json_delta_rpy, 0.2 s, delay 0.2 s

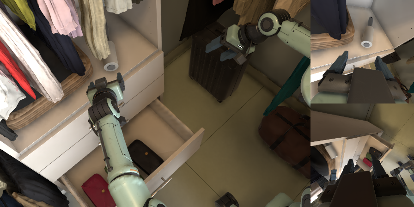R 466 -258 1022, 49 30 -82, -60 -56 -57, 54. L 616 85 996, 71 -38 -59, -37 -92 13, 83. Camera 101 248 1804, 39 -26 -88, -61 -79 -4

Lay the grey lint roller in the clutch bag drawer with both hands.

{"right": {"position": {"x": 15.9, "y": 11.5, "z": -11.2}, "rotation": {"roll": 1.2, "pitch": -1.5, "yaw": -2.1}, "grip": 0.54}, "left": {"position": {"x": 18.5, "y": -13.8, "z": -6.2}, "rotation": {"roll": -0.3, "pitch": -1.2, "yaw": -0.2}}}
